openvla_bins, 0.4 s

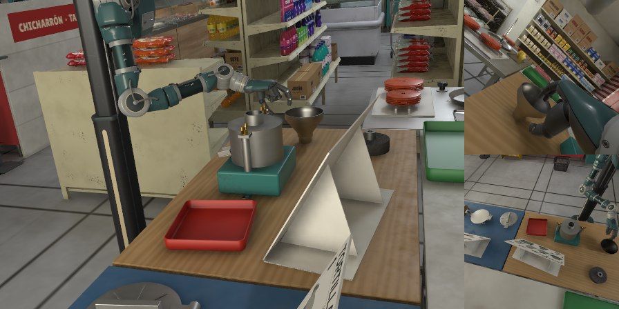R 165 -165 1674, 56 82 14, 80 -48 -36, 57, tips 15 10 125, 23 82 125, 6 83 125, -10 40 66, -22 39 60. Base. Camera 588, -9 -93 -36

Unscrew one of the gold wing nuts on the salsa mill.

125 123 127 128 128 128 152 128 128 128 128 128 128 128 128 128 128 128 128 128 128 128 128 128 128
